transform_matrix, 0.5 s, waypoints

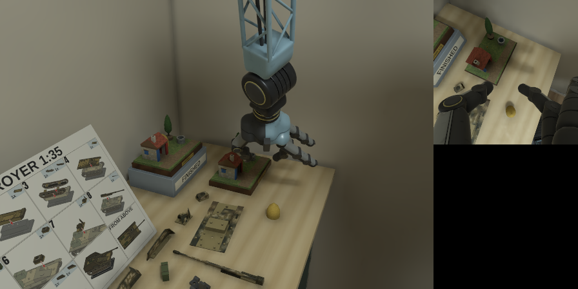R 508 393 134, 47 -12 -88, -19 -98 3, 52, tips 0 -38 176, 30 125 157, 0 37 178, -30 123 158. Camera -302 630 610, 88 -13 -47, -15 -99 -1
matrix: 0.864 -0.192 0.465 0.508 -0.155 -0.981 -0.118 0.393 0.479 0.030 -0.877 0.134; gripper: 0.052; thumb: 0.000 -0.038 0.176; index: 0.030 0.125 0.157; middle: 0.000 0.037 0.178; ring: -0.030 0.123 0.158

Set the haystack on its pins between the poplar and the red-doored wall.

matrix: 0.833 -0.042 0.552 0.422 -0.026 -0.999 -0.037 0.381 0.553 0.017 -0.833 0.087; thumb: 0.000 -0.039 0.176; ring: -0.030 0.126 0.156
